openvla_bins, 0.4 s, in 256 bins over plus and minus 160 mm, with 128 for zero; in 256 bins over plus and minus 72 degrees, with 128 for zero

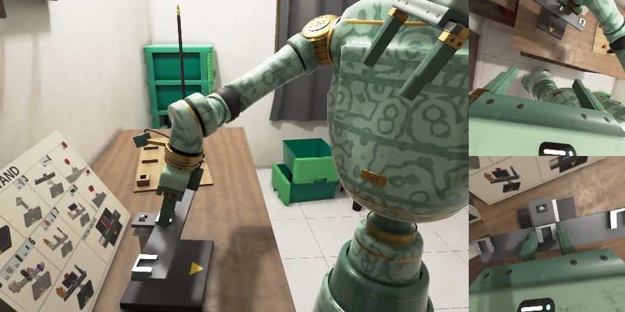R -135 115 649, -30 86 41, 5 -42 91, 39. L 220 -120 459, -40 76 51, -8 -58 81, 110. Base. Camera 1302, 0 -92 -39

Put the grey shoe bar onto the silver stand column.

128 135 131 128 128 128 66 128 128 128 128 128 128 255 128 128 128
